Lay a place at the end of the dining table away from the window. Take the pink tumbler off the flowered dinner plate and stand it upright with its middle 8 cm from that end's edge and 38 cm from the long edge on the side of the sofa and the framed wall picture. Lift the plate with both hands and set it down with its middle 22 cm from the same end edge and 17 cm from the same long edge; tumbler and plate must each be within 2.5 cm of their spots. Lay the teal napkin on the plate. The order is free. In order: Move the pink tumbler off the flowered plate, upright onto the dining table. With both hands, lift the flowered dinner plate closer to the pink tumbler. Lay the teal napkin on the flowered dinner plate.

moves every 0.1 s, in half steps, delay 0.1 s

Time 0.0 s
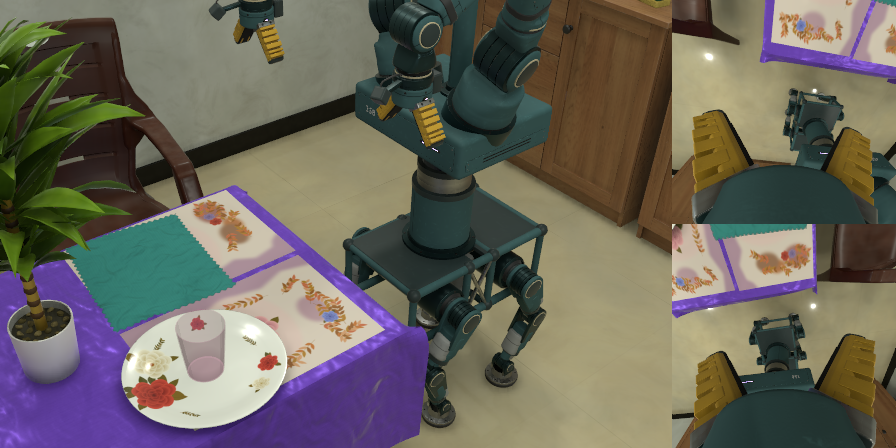C535 R467672656500600500440500580087e507593724 L540675577500600500440500580087e603593623

hold
R500504500 L500506500
R500518500e500518500 L500518500e500518500
R500534500e500536500 L500534500e500536500
R500548500e500546500 L500546500e500544500
R500552500e499544498 L500552500e499544498
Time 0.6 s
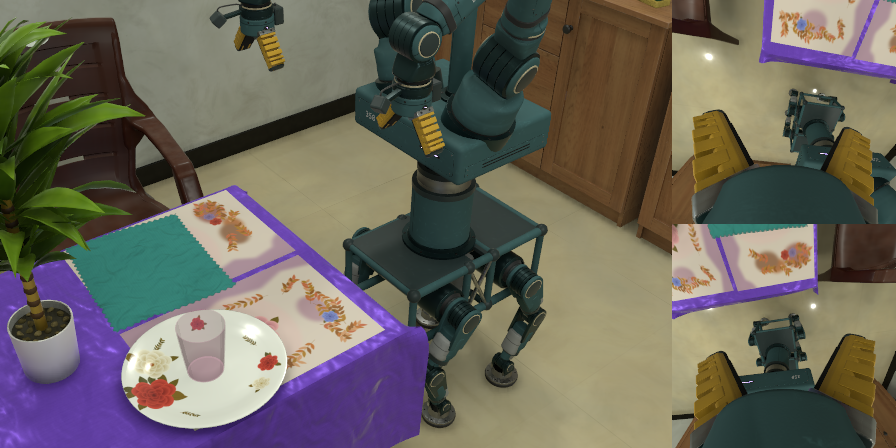C535 R467677656500600500440500580087e507597724 L540680577500600500440500580087e603597623

R500550500e499544498 L500550500e499544498
R500544500e499542498 L500544500e499542498
R500540500e500540500 L500540500e500540500
R500538500e500540500 L500538500e500540500
R500534500e501540502 L500534500e501540502
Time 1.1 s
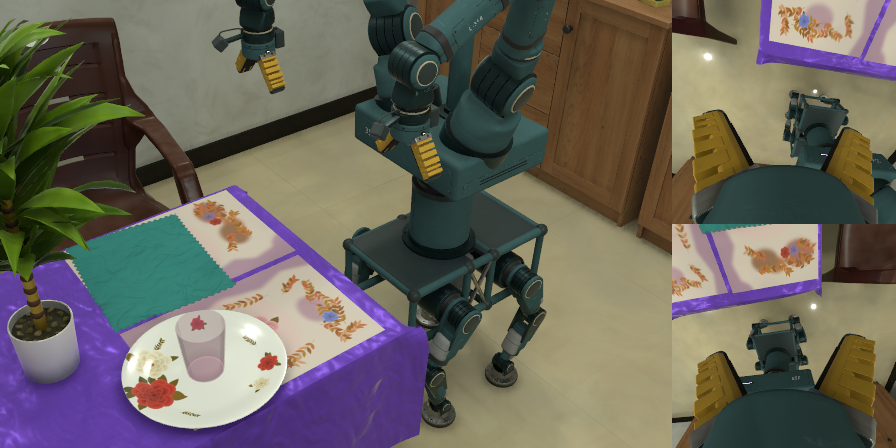C535 R467689656500600500440500580087e507608724 L540692577500600500440500580087e603608623

R500522500e504534505 L500522500e504534505
hold
hold
hold
hold
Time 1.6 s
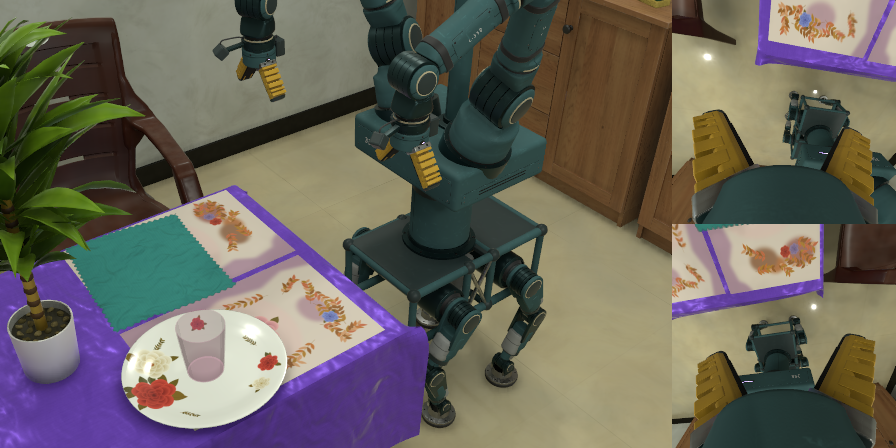C535 R467693656500600500440500580087e507615725 L540696577500600500440500580087e603615623

hold
R492504493497504500500 L488504494501494502500
R485508486494508499497 L476508485501488504495
R473512478489512498500 L459512476502480509500
R467516473486514498494 L450514470502474513490
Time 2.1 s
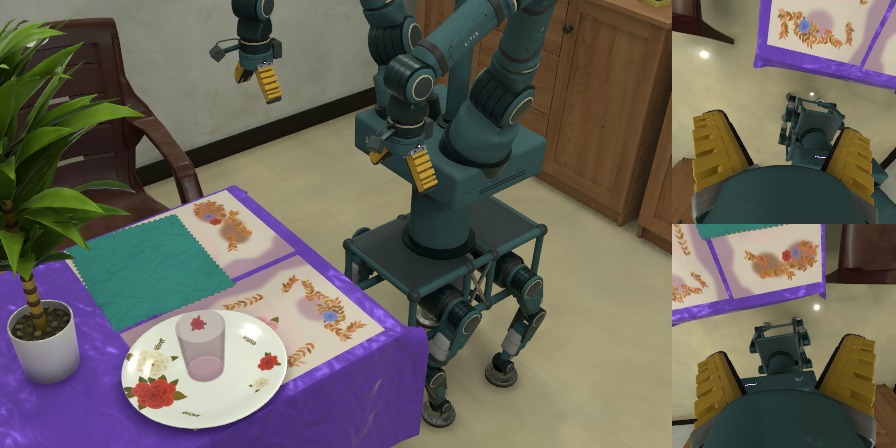C535 R465694654500600497443503582087e506615723 L537698575498600500435498576087e601616622

R461516465483518498500 L441518465502470513500
R456520458480520497500 L438520462502468513487
R453520458480522497497 L435520461502466516500
R453520461480522497495 L437518463502466516494
R454520459479522499500 L437518463502466516500
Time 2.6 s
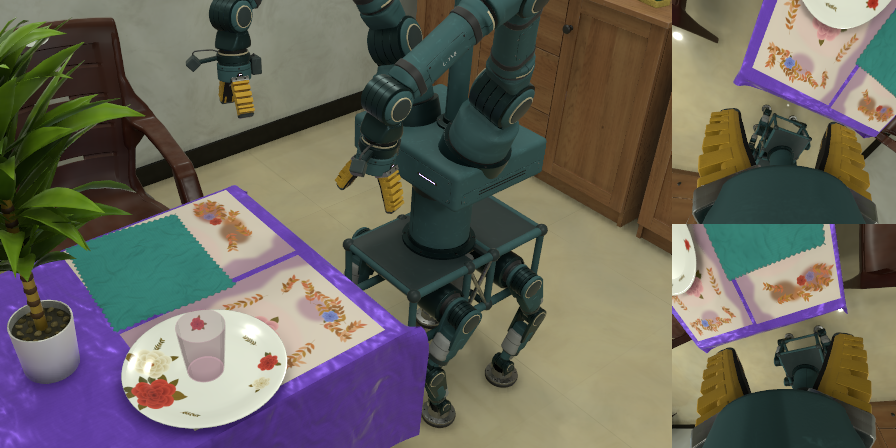C535 R454699644500598481459517589077e500619718 L521702566485599501417487554071e591620614

R452522456479522499496 L435518461502466516495
R453520458479520499500 L435518461502468516500
R454518459479520499496 L435518461502466516495
R454520459479522499500 L437518463504466515500
R455520457479522496496 L435518461504466515494
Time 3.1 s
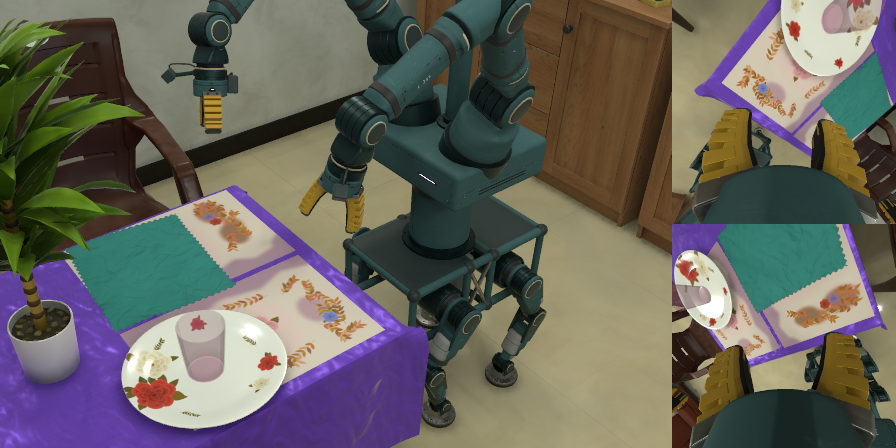C535 R441704633496593463477535591071e493625712 L503707556472596497407473526062e579627607

R453520458479522496500 L435518461502468516500
R453520458479522499497 L435520461502466516495
R454520459479520499500 L438520464501466514500
R454520459480520497496 L438518462501466514494
R451520459480522497500 L437516463502468516500
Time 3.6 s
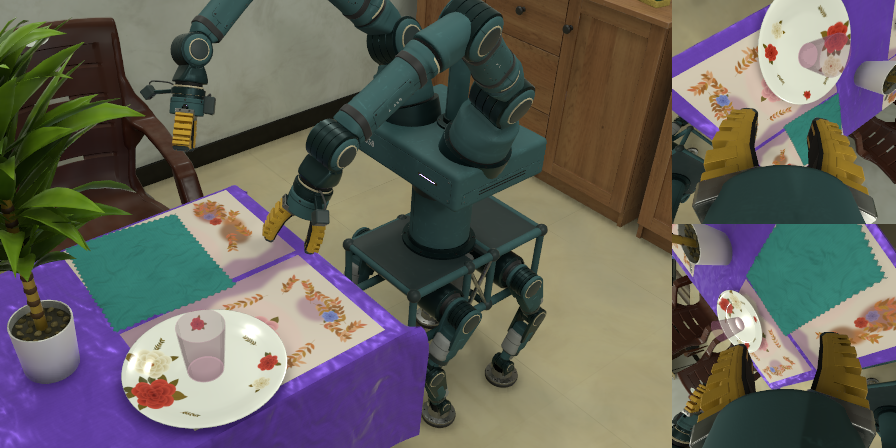C535 R428710622490584447496553585064e485634707 L486712546461592489408461495050e566636602

R453520458479522499496 L438518462502468516494
R455520457479522499500 L435520461502466516500
R454520459480522497496 L434522462501468514496
R453520458480522497500 L433528461501472512500
R455520461480522497496 L437538460502478509500
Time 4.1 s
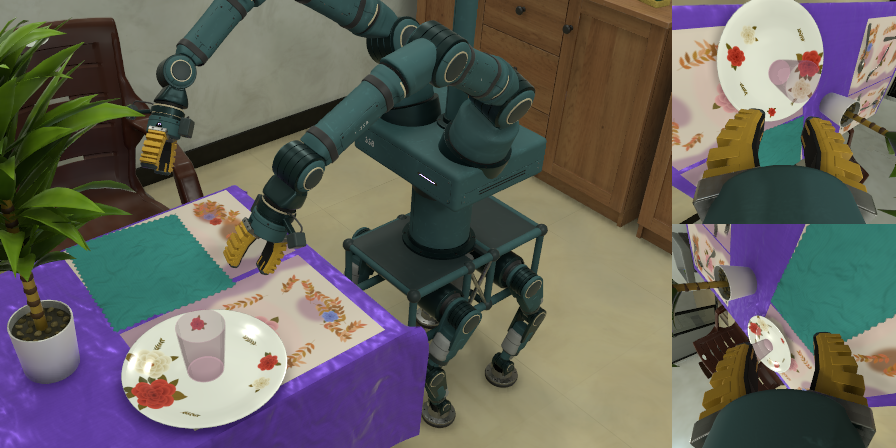C535 R415715612480574436514567573058e477644701 L468718536454586479419450468042e552648599

R459518463482520499500 L442552464500486507500
R467514470484516499500 L454560469
R474510479487512500500 L471554479
R482506486492508499500 L484542489
R491502492 L492520496
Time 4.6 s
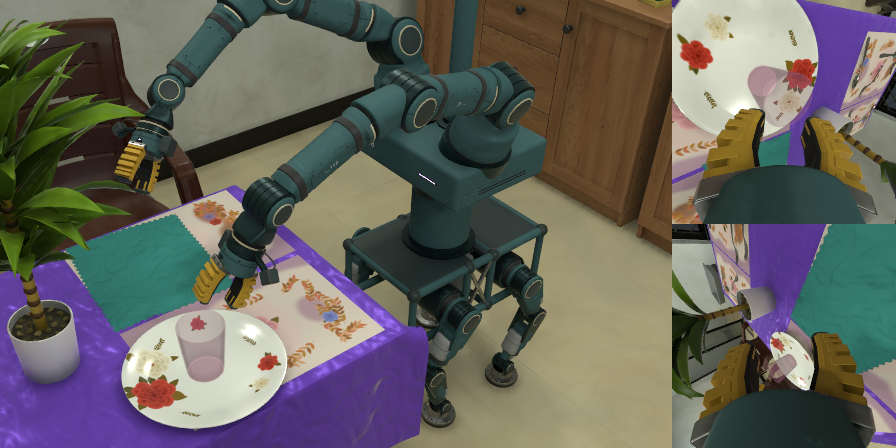C535 R405720604471565430525576560055e472654696 L456731529453585476424447461042e540669596

hold
hold
hold
L503518500
L506536498
L508552497
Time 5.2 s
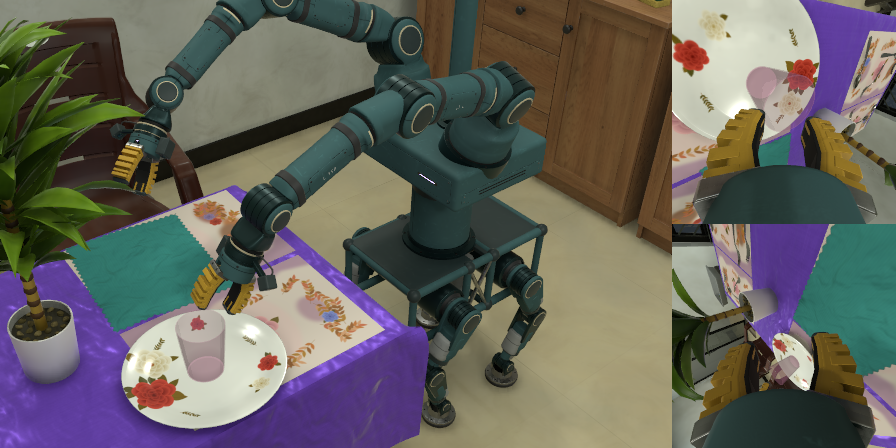C535 R405719603470565430525576559055e472656695 L455734528453585476425447462042e539672596

L506554498
L506550501
L504536499
L504518499
hold
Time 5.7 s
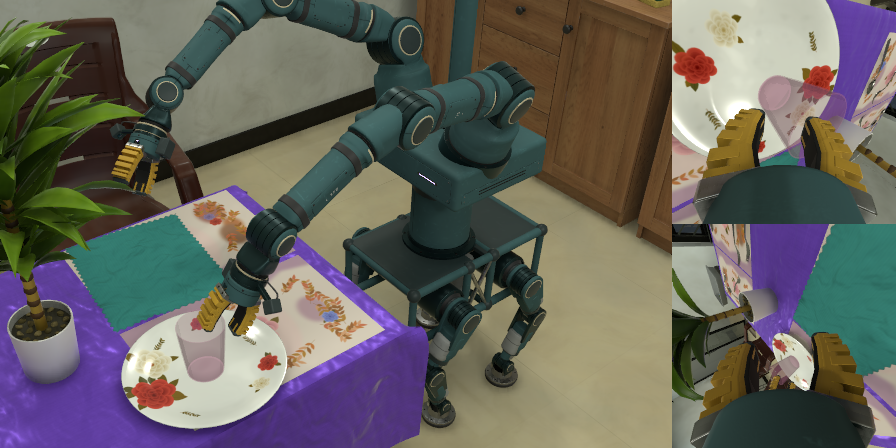C535 R405719603470565430525576559055e472656695 L457746528453585476424447462042e539678594

L500500500
L500500500500500500460
L500500500500500500460
L500500500500500500460
hold
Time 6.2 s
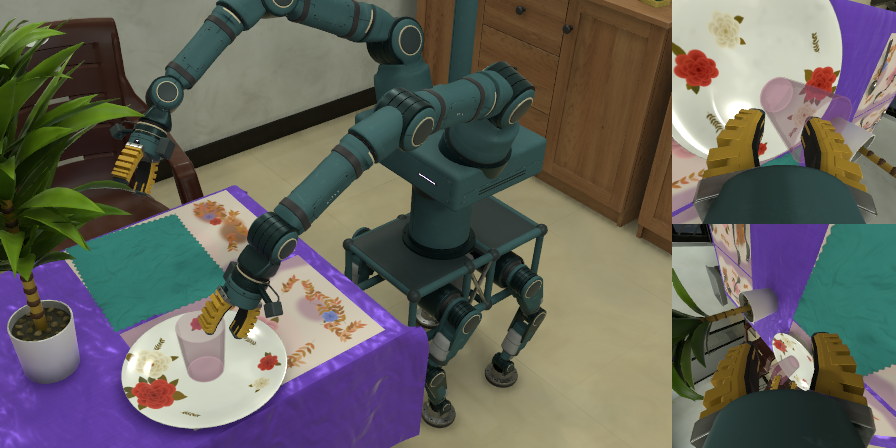C535 R405719603470565430525576559055e472656695 L457747528453585476425447462042e539678594

L500500500500500500467
hold
L500498500
L500484500
L501468502
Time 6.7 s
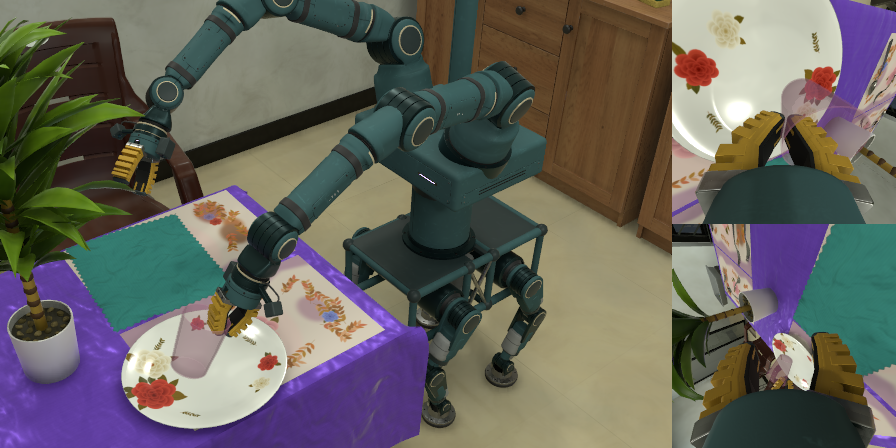C535 R405719603470565430525576559055e472656695 L457747528453585476425447462001e539678594

L503454510
L505448519
L504456525
L504472525
L504488515
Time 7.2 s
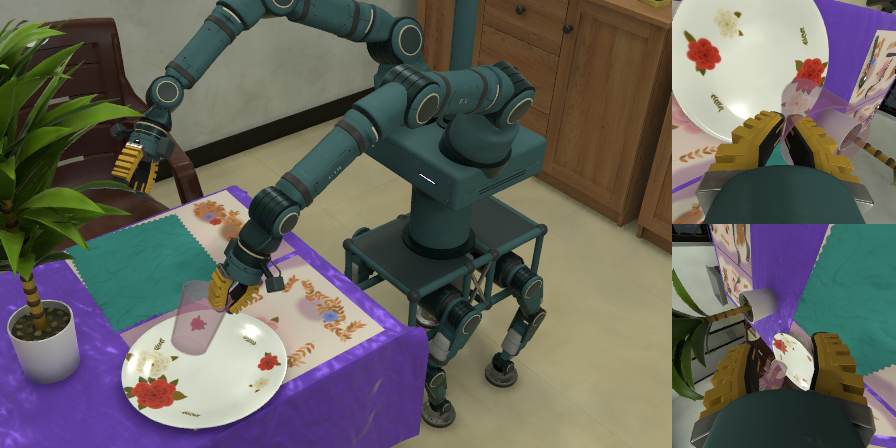C535 R405719603470565430525576559055e472656695 L458736532453585476425447462001e541667596

L501496504
hold
hold
L503498510504500495500
L507496525506500488500
L510494543510500480500
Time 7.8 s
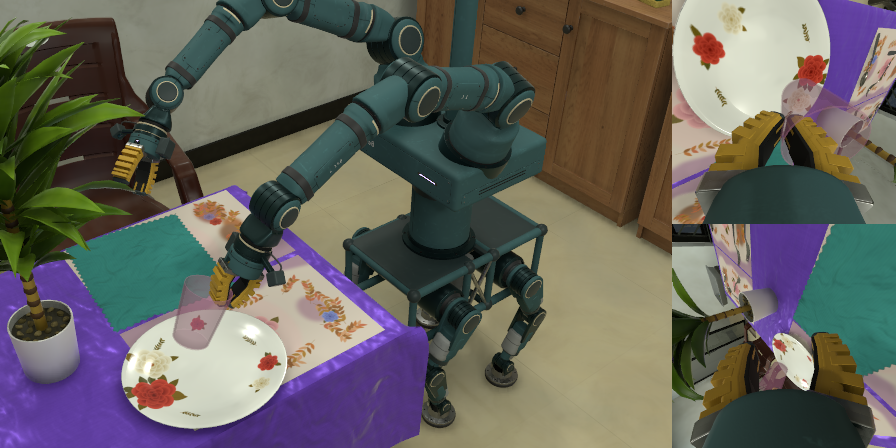C535 R405719603470565430525576559055e472656695 L459734534454586477424448461001e541664598

L510494556513500475500
L514496565515500471500
L515496569517500469500
L516496571519500468500
L517496572517500469500
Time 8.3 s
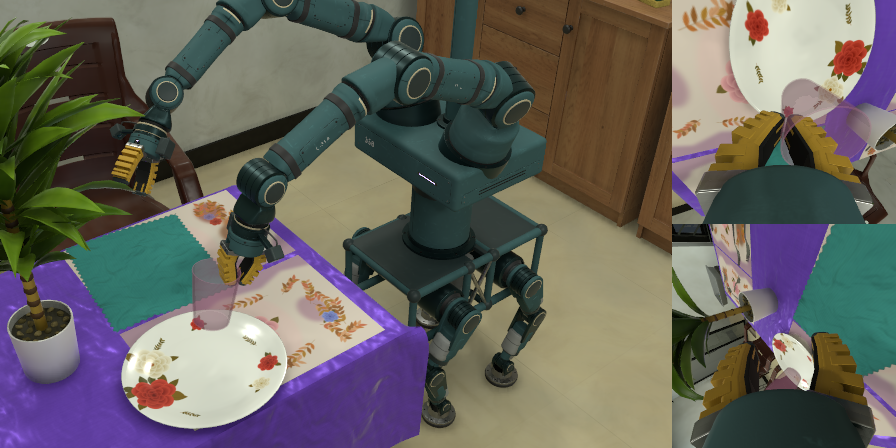C535 R405719603470565430525576559055e472656695 L462733549475596487415471456001e537659605

L518498584510500480500e499462531
L520498595504500492500
L521498604
L522498601
L522500601
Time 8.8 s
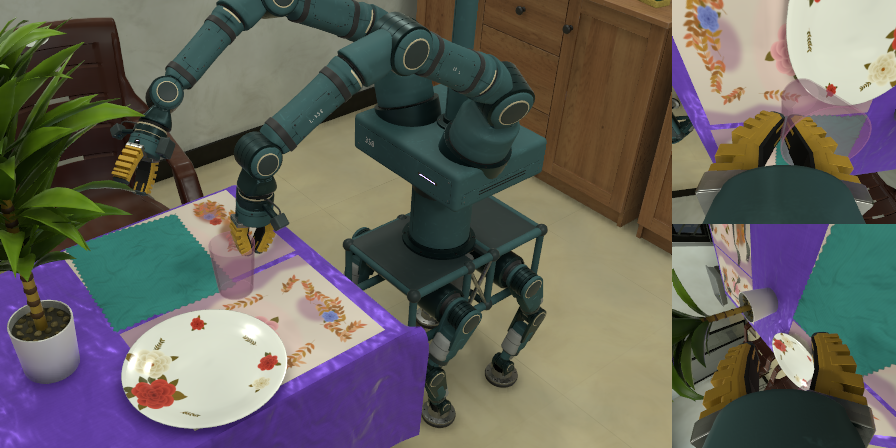C535 R405719603470565430525576559055e472656695 L468732571489599494412487455001e538647615

L522500601
L521500604
L521500600
L522500601
L521506597
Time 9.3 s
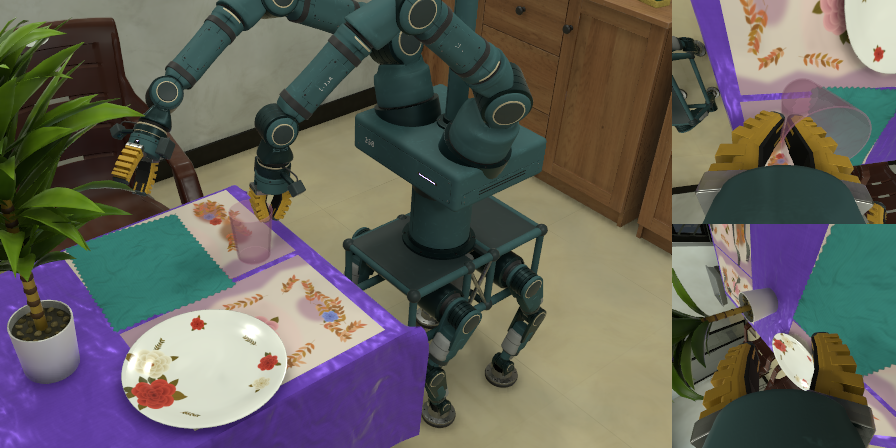C535 R405719603470565430525576559055e472656695 L475733599489599494412487455001e542633628

L518528587
L516550571
L509558541
L505556519
L501544504
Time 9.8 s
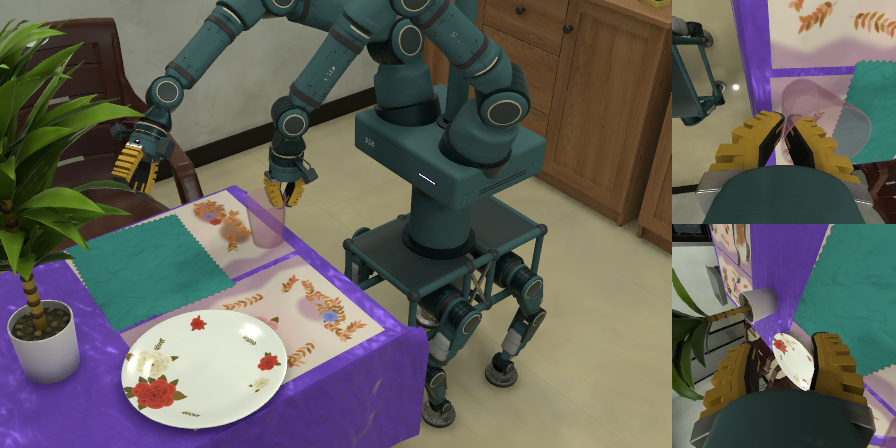C535 R405719603470565430525576559055e472656695 L479741619489599494412488455001e540631638

L500530500500500500526
L500514500
hold
hold
hold
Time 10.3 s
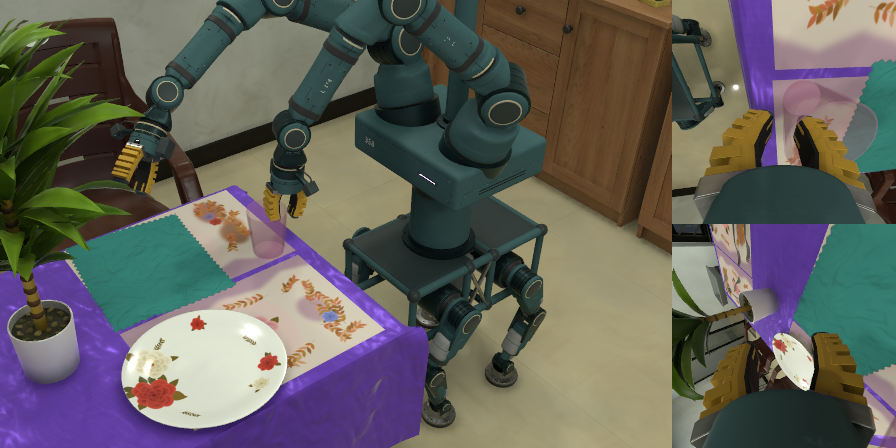C535 R405719603470565430525576559055e472656695 L480748619489599494412488455034e536635638

hold
hold
L500482500
L500462500
L500438497
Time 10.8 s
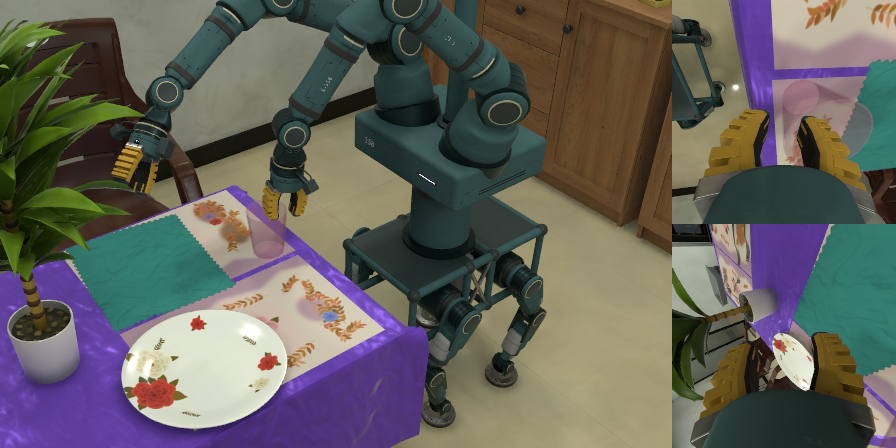C535 R405720603470565430525576559055e472656695 L480746619489599494412488455034e537634638

L500426490500502500500
L505434461499504506500
L511454429498508511503
L516480405498512517500
R502502496 L515496398497514520506
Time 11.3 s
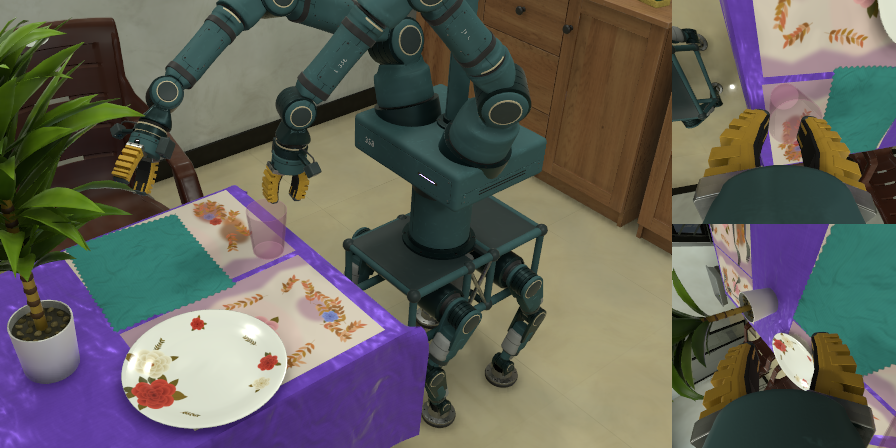C535 R405719603470565430525576559055e472656695 L481730609483598494411482459034e548626635

R514502489500498500500 L517502397495516524500
R530502477500494500500 L515502398495516524500
R550502460500488500500 L517502397495516524500
R566504448500484500500 L514502396495516524504
R577504439500484500500 L515502398495516524500
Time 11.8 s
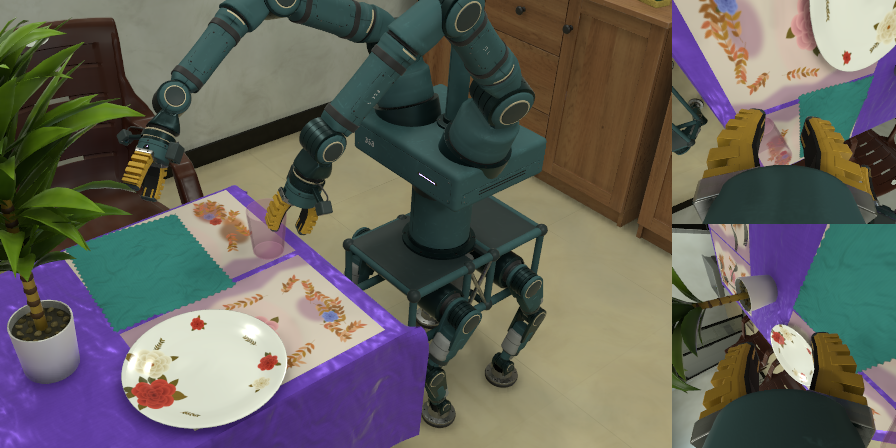C535 R412720597474565428522576561055e473656693 L484731581463593495411463473046e559630614

R583502434500482500500 L517502397495516524500
R583504434500482500500 L517502400495514524500e567554416
R583506434500482500500 L515502398495514524504e567562419
R582504436500482500500 L518502398495516524500
R583506434500482500500 L519504395495516524500
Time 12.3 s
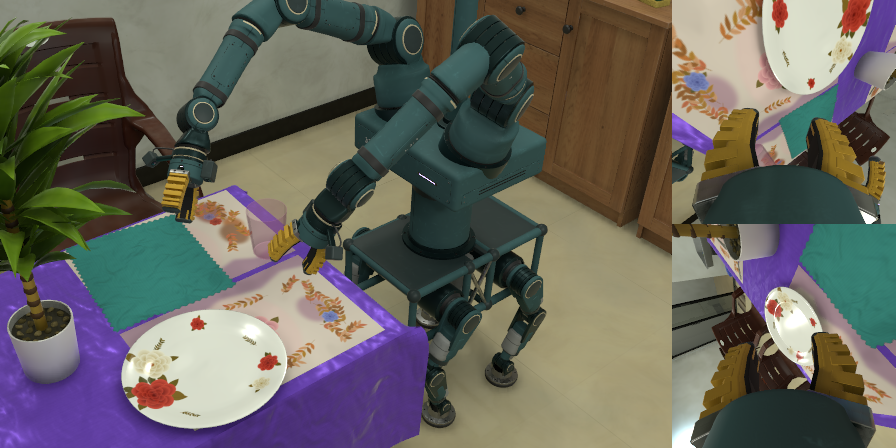C535 R431721581485565425513576563055e479656684 L487731557445584498417446485052e575642592

R578524438500484500500 L515510398495516524500
R568546444500488500500 L511518399495516524500
R545572461500494500500 L507534407495516524500
R526590475 L502552416497516525500
R509596488 L493566435497514522500
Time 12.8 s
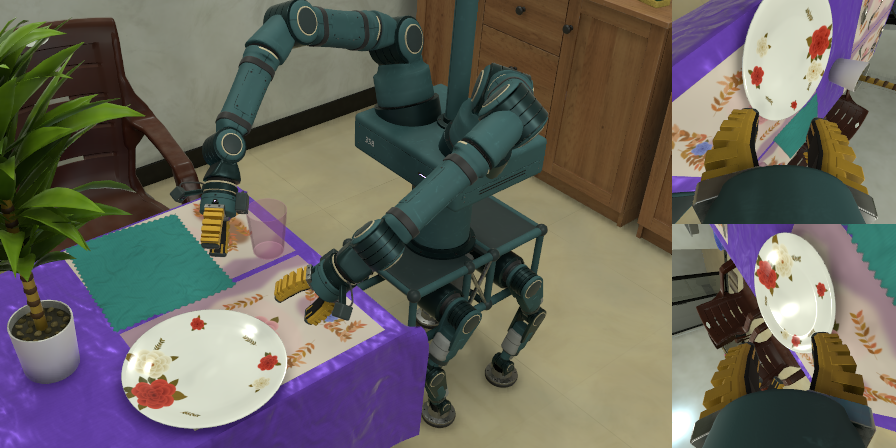C535 R450730565494565424505576565055e484664673 L490735530429570505430429499052e585666576

R501590494 L489572453497512520500
R497568500 L489558473496510515500
R499544498 L492540486497506510500
R500520500 L496518495
L497508500498500501500
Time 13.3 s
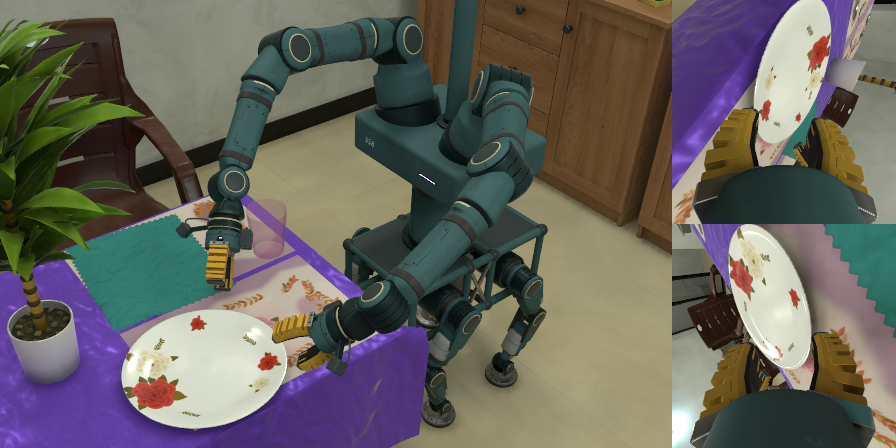C535 R451751563494565424505576565055e481678670 L488751518419558512443418508052e582692571

R500500500 L500500500498500501500
hold
L500500500
hold
hold
R496510498 L494514499
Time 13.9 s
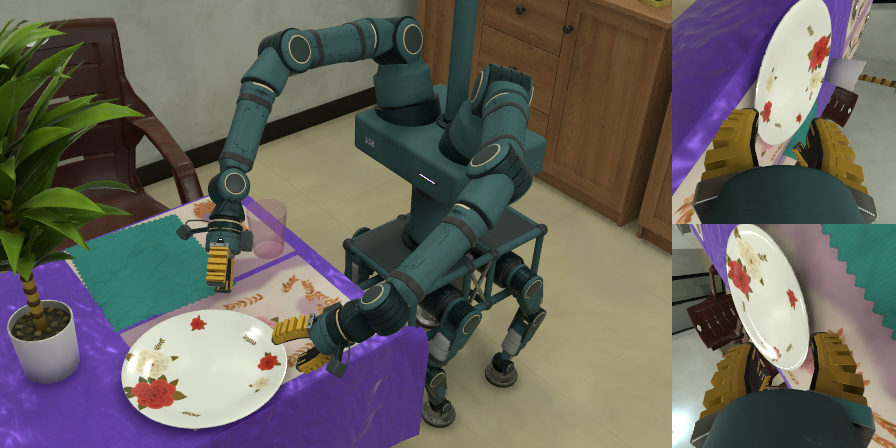C535 R451751563494565424505576565055e480679670 L488751518419557511443418508052e581694571

R491522494 L487528500
R488532491 L480536500
R489530488 L476532498
R491522484 L473522501
R493512480 L470510503
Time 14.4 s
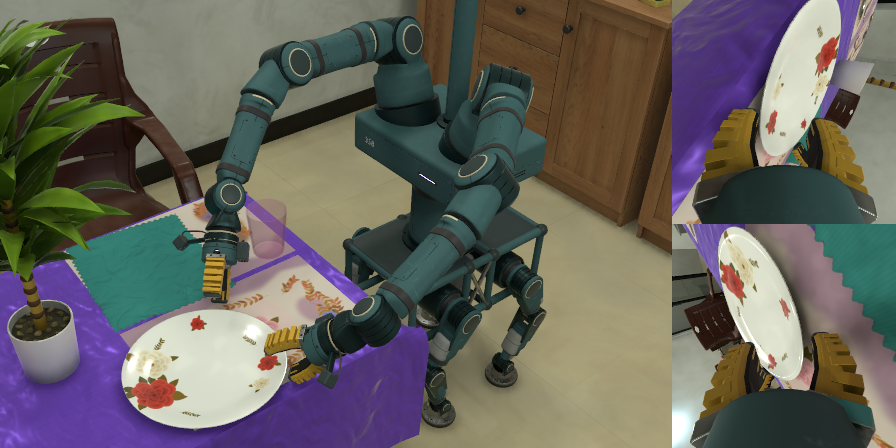C535 R448757561494565424505576565055e481686668 L484758518419557512443418508052e576700572

R498504487 L481502502
L494500502
hold
L500498500500500500460
L500498500500500500460
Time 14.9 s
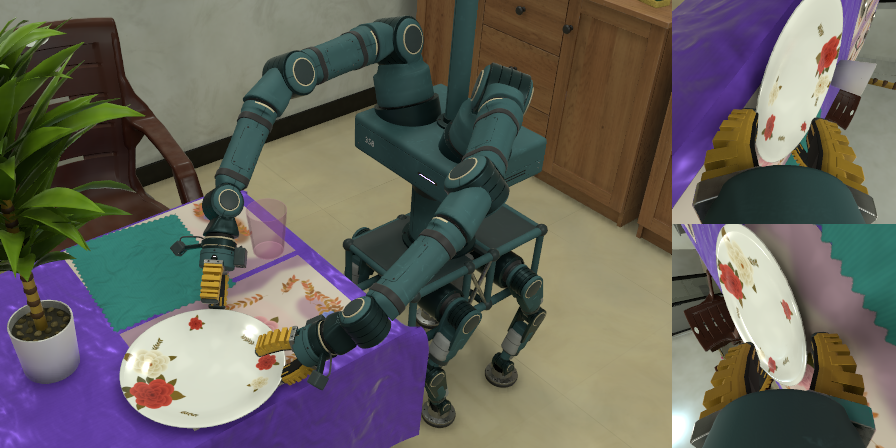C535 R448758559494565424505576565055e482690665 L480759519419558511443418508052e572702573

R500500500 L500500500500500500460
L500500500500500500460
L500500500500500500471
hold
hold
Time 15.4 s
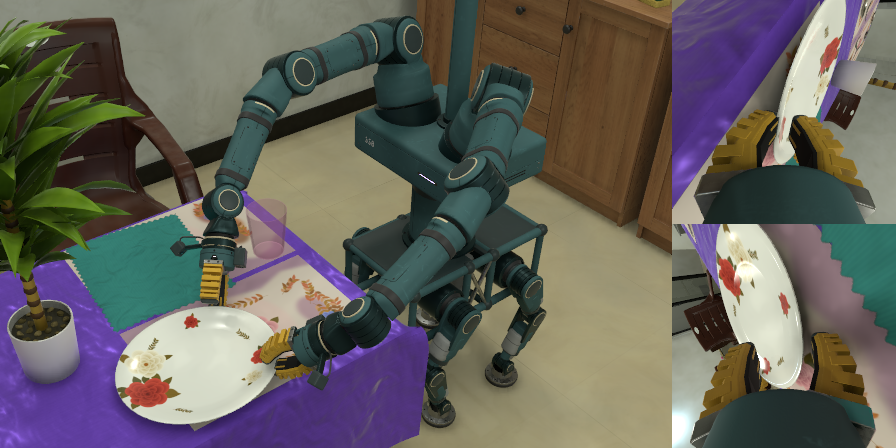C535 R448759559494565424505576565055e482690665 L480759519419558512443418508015e572702573

hold
hold
hold
R499500498
R498500491
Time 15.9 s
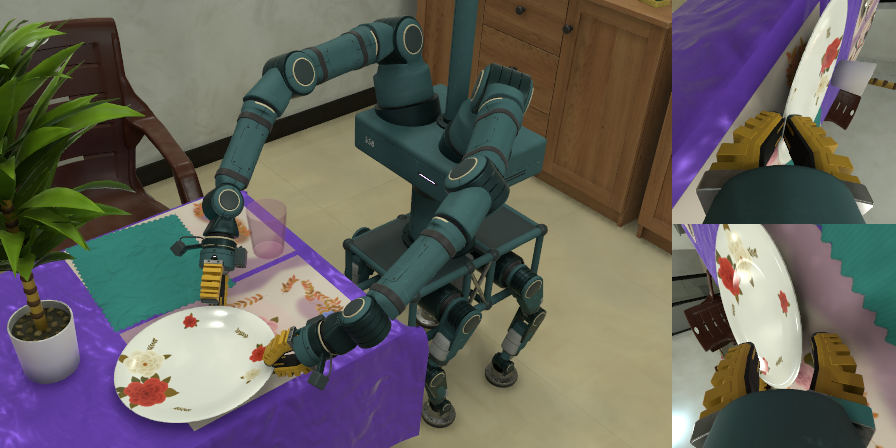C535 R448759559494565424505576565055e482690665 L481759519419558511443418508000e572702573

R501500484
R501502482
R499500483
hold
R500500497
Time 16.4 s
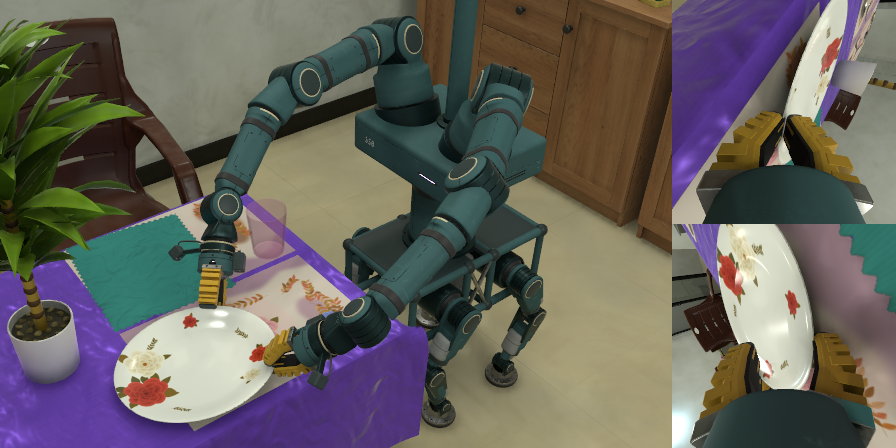C535 R448759555494565424505576565055e486694662 L481759519419558511443418508000e572702573

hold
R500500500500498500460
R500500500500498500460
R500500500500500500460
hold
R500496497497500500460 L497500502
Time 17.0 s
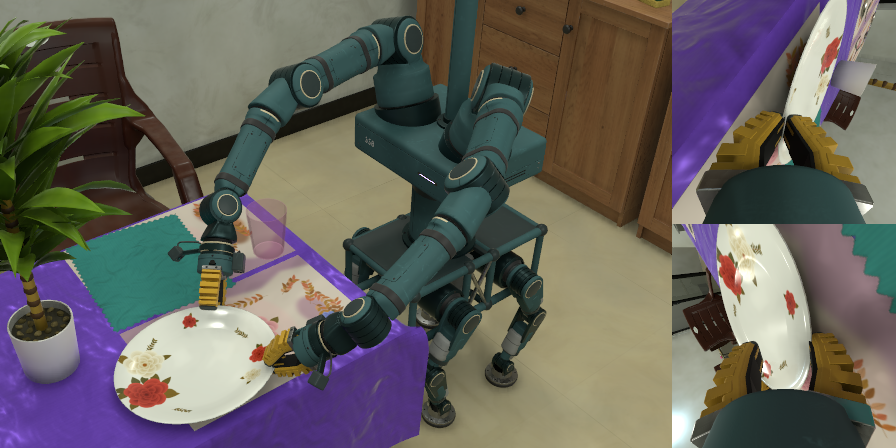C535 R448759555495565424504576565049e486695662 L481759518419558511443418508000e572702573

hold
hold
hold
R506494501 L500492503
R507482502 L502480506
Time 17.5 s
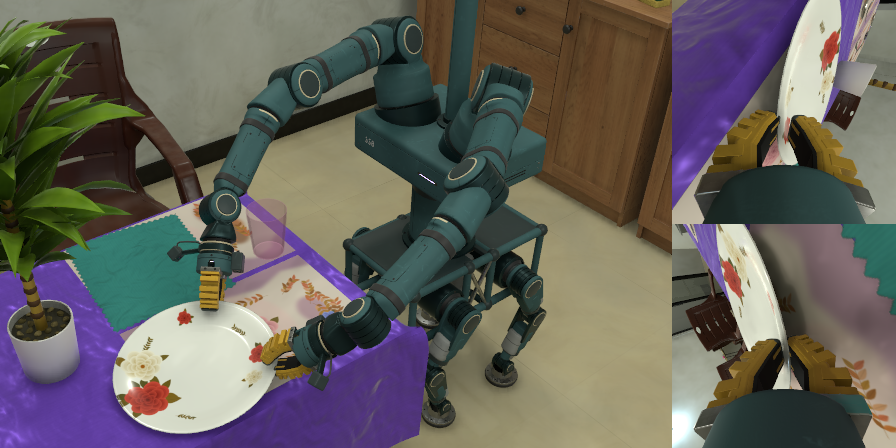C535 R447758555495564423505577564001e485695662 L481759518419558511443418508012e572702573

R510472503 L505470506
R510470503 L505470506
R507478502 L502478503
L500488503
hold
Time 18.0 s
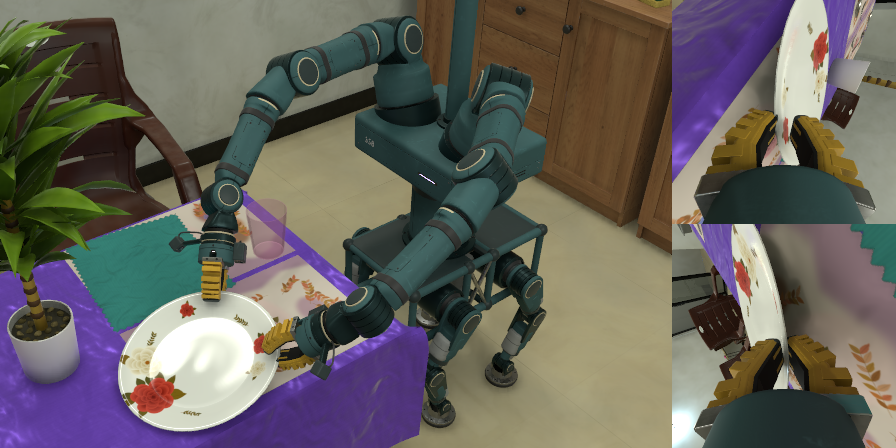C535 R448753556495564423506577564002e485688664 L482754519419558511443418508017e575696572

hold
hold
hold
R507490500498498504500 L501492504498502504500
R512484503496500508500 L505486506493502508500
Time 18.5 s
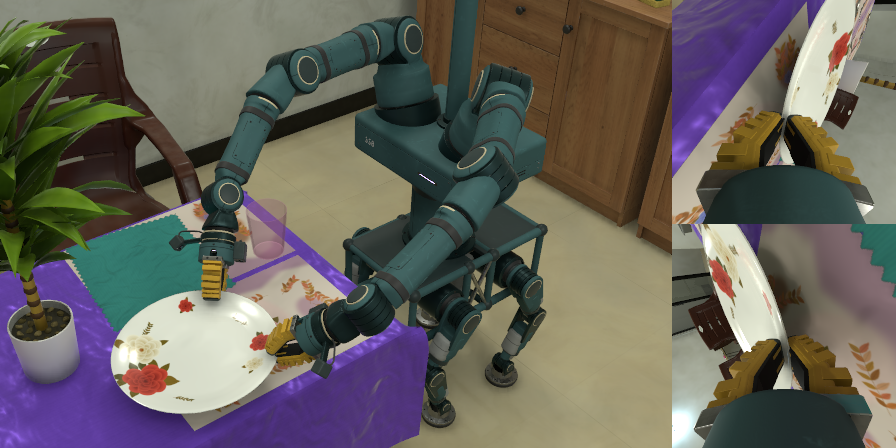C535 R448753556494564423505577564001e484688664 L482752519419558511443418507001e576696572

R523476510493504510500 L510478510490506510500
R531472517491508512500 L513474510490512510500
R541474524491512512500 L517474512490518510500
R550478530493516510500 L521478514490520510500
R557484532496518508500 L525486516492522509500
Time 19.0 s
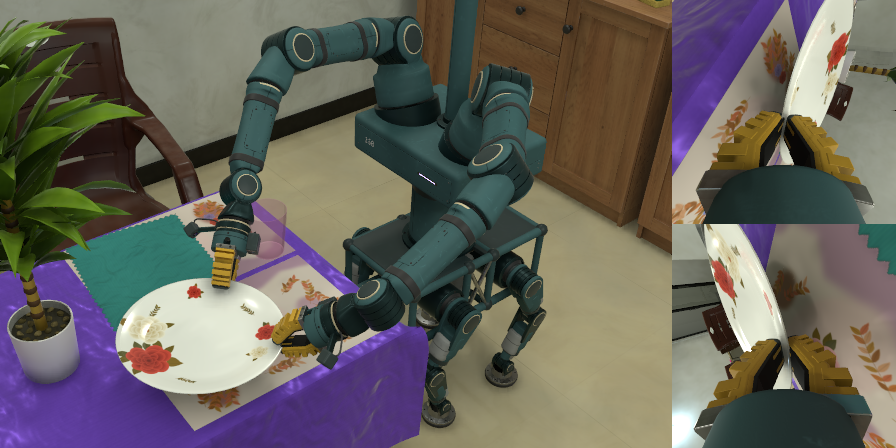C535 R454747560484558420503581559001e482676669 L485747521416552513450415516001e583693571

R558488534498520504500 L525492519496524505500
R562494536500520503500 L526498521497526502500
R563498537501520502500 L524500522498526501500
R564500534501522502500 L524502522498526501500
R564502534501522502500 L524502522498526501500
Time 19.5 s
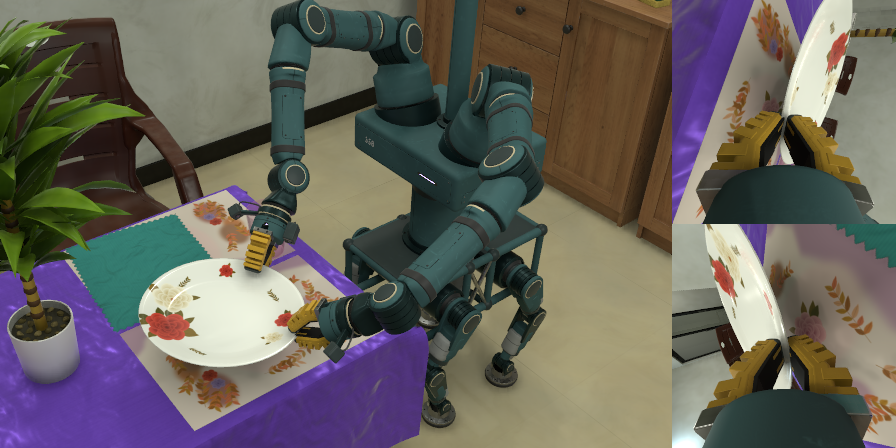C535 R470745569467555424511583555001e489662669 L492745525418549528458414527001e587694570

R563502533501522502500 L525502523498526501500
R563504533501520502500 L527506525498524501500
R561518531501512502500 L537522529500516500500
R555534529 L544538532
R537546519 L534548525
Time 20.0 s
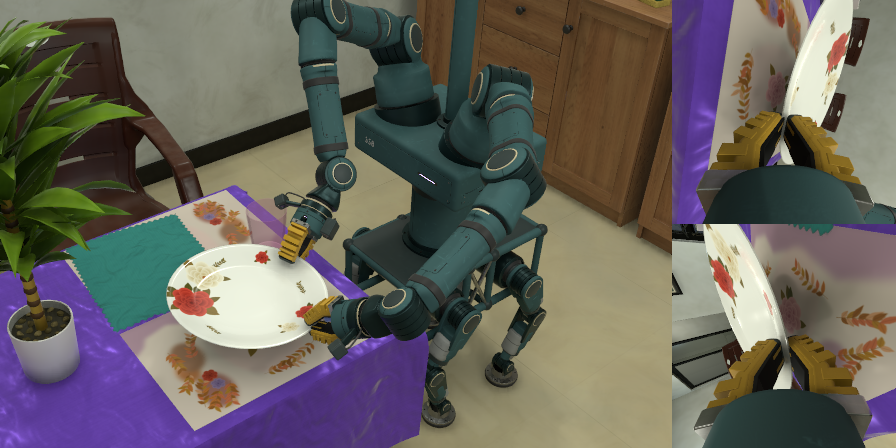C535 R486747578453555431521583552001e499656665 L500747530424549543464414535001e589695570

R519548508 L517548512
R507544502 L505544506
R502532499 L501534504
R500524497 L500524503
R500522497501498502514 L500522503498502501514
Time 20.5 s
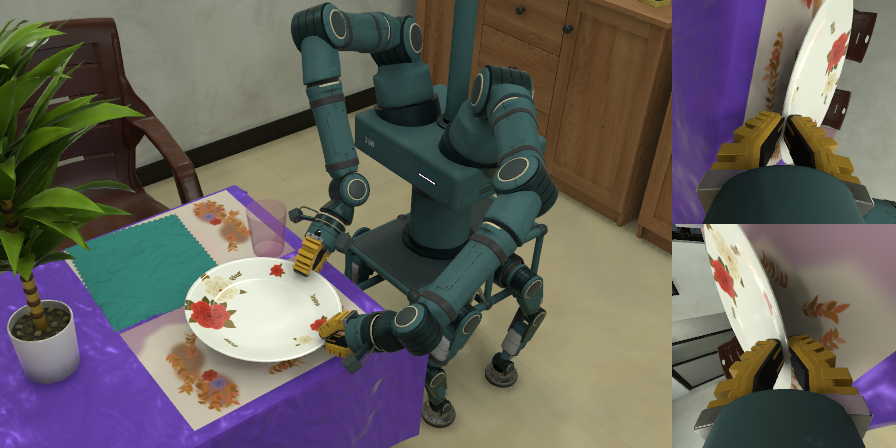C535 R491758581453555431521583552001e499663661 L505758533425549544464413535001e594700569

L498514504
hold
L498500504
hold
R498502501
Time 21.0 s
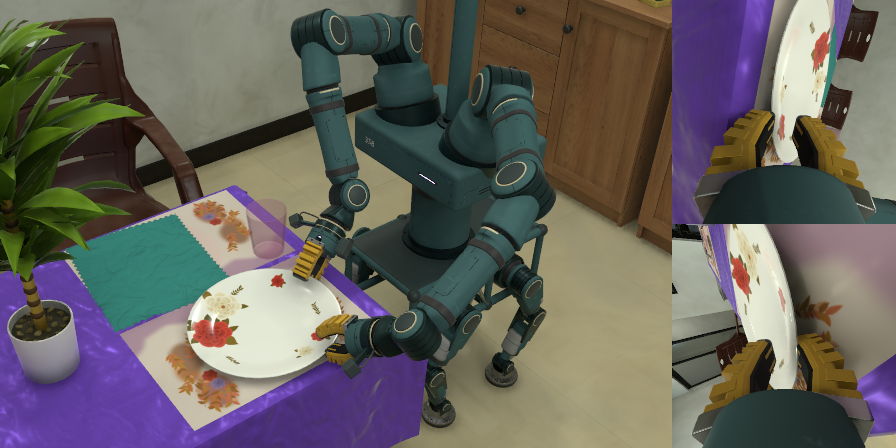C535 R492761580453555431521583552022e498665660 L505761534425549544464413535022e593702569

hold
hold
hold
R507498510 L511500492
R514494522 L522496486
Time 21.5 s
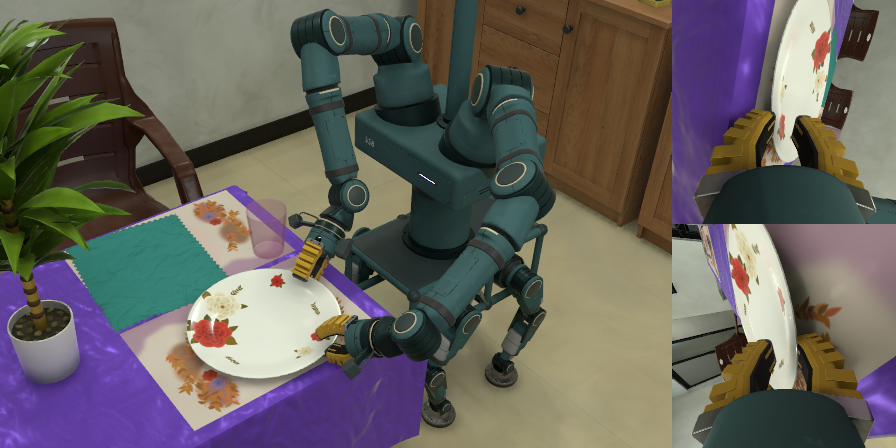C535 R491761580453555431520583553022e498665660 L505761533425549544464414535022e593702569

R517486525 L529490485499500498500
R515472524500500500504 L528478487496500498509e523484500
R511444517e503482510 L517452492491502494500e523458500
R507418510500502500511e515428534 L500430503484504489520
R503398508 L465434527481504485500
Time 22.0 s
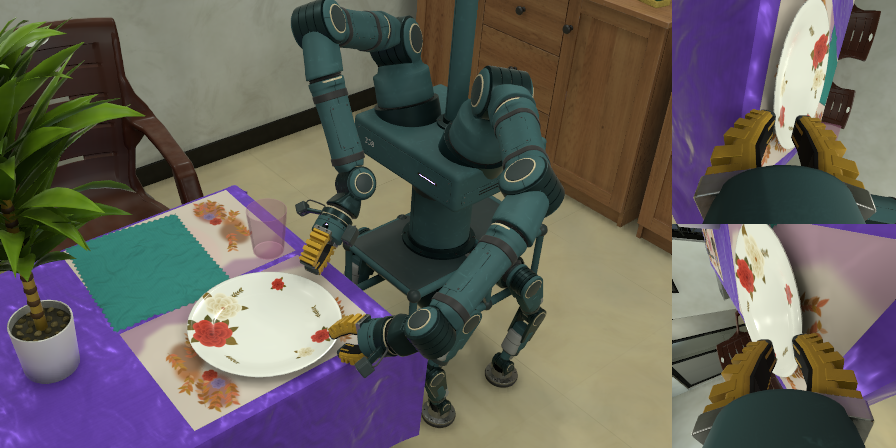C535 R495755586453555431520583552026e498659664 L511756530426552543463415538022e597698569

R504392509500500500505 L441454545481504485512
R498394511 L448476537486504488500
R489398516502500499505 L473490518492502493500
R465418529500506500500 L486496511495500496500
R435446547500514500505 L481494515495500496506
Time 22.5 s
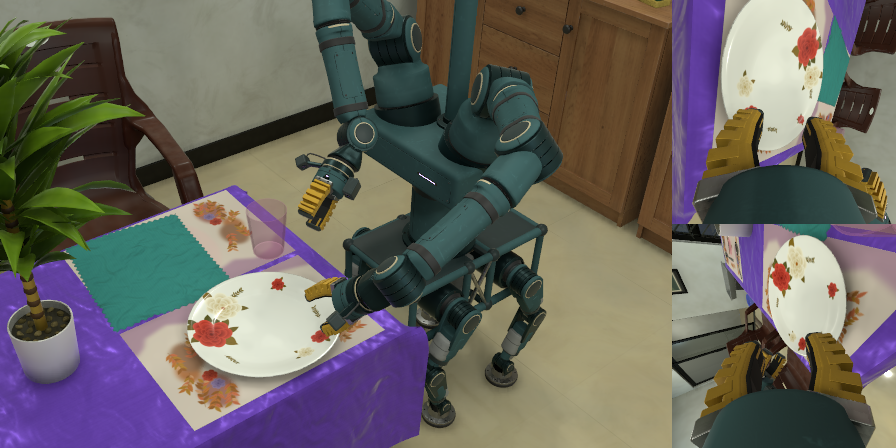C535 R495727589453556431521583552047e504637677 L501745538433565536456426551044e593681571

R412476557500518500500 L472494519495502496500
R409492559500520500505 L469492521492502496504
R406500561500524500500 L467490523491502494500
R403500561500524500505 L461488527490502493504
R406502561500522500500 L459488529488502491500
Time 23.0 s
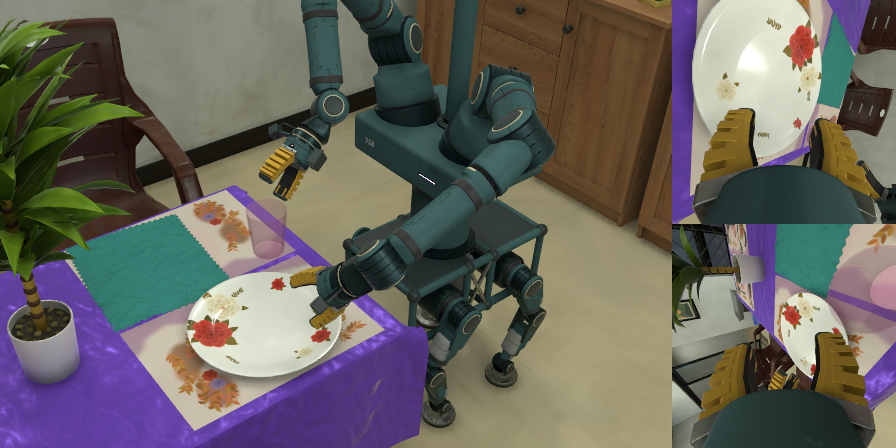C535 R474719604442555440529583548060e499630691 L494743543436570533454431556057e589676572

R406500561500522500506 L457490530488502491503
R406500561500524500500 L457490530488502491500
R408498560500524500506 L459494529490502493503
R406500561500522500500 L457496530490502493500
R406500561500522500505 L457496530488502491503
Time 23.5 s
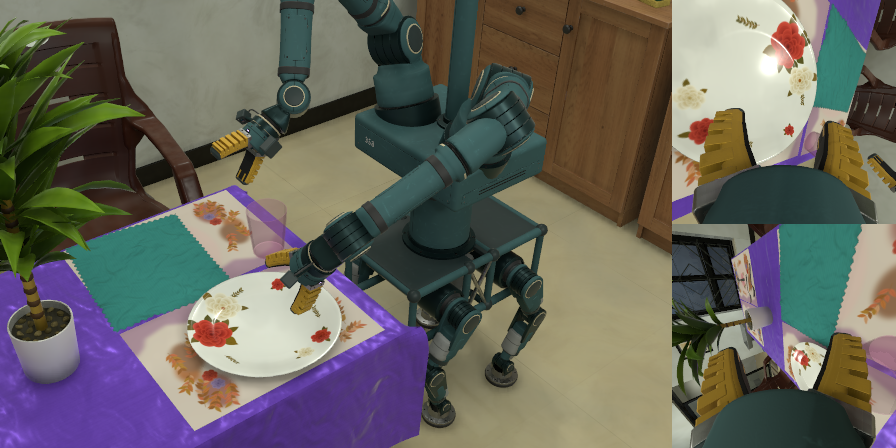C535 R450719621431556453539583541079e493630699 L483741551442577526450441564071e579669576

R411500558500522500500 L456498531488502491500
R420500550501520502500 L457500530488502491503
R439500539501516502500 L457502530490502493500
R461500527500510500500 L457502530490502493500
R479500516 L459506531488502491500
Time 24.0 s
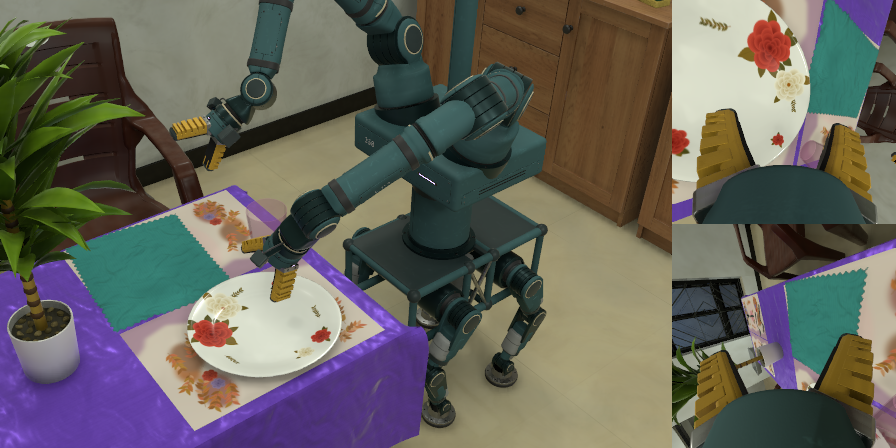C535 R429719634424555465545583534085e489631705 L473740558448583520448451570078e567664581

R491500504500502500500 L457508530488502491500
L459510529490502493500
R502500499 L459512529490502493503
L459514531488502491500
L459516529488502491500e454508525
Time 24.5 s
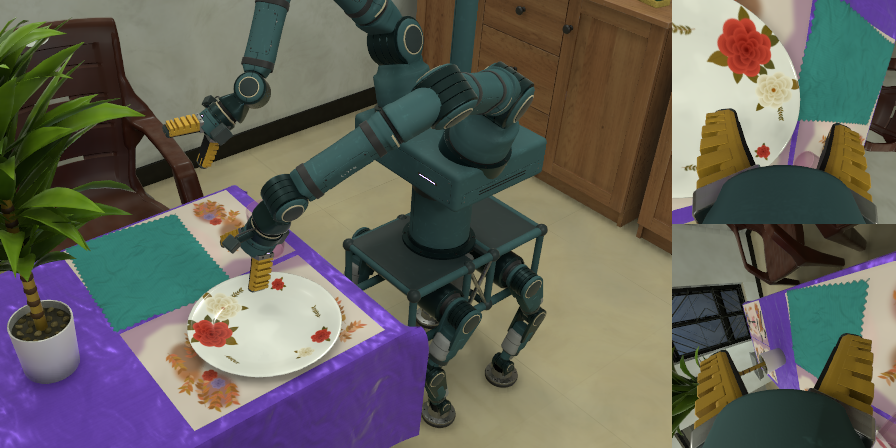C535 R426719637423555468546583533085e488631705 L461743567455588512446463576078e554663588

L461516527490502493500
L461518527490502493500
L459518529488502491500
L459518529488502491500
L462518526490502493500
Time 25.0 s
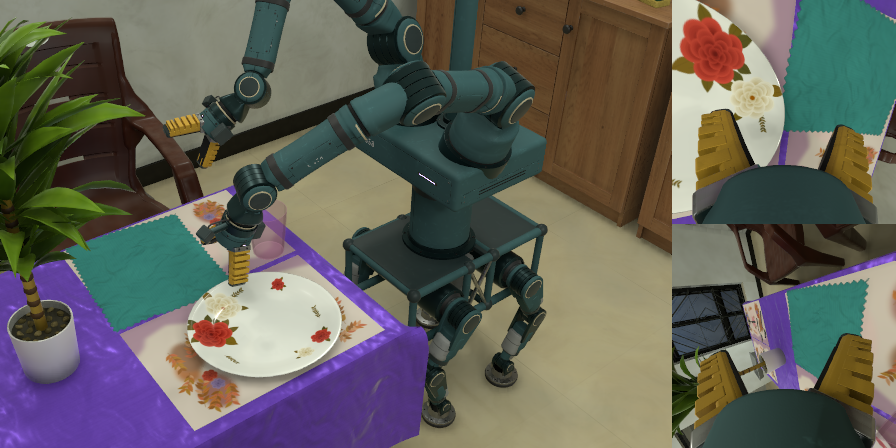C535 R426719637423555468546583533085e488631705 L451747574461592504446474580082e542666596

L462520529490502493500
L460520530488502491500
L461520527488502491500
L462520526490502493500
L462520526490502493500
